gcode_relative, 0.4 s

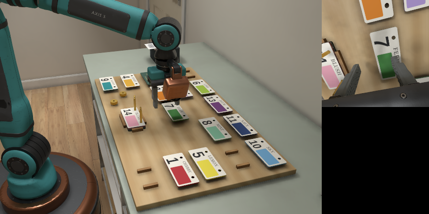R 582 2 66, 0 0 -100, 92 40 -1, 62. Camera 665 -916 565, -10 87 -49, 99 11 0

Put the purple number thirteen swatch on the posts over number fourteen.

G91 G1 X82.4 Y35.6 Z-0.5
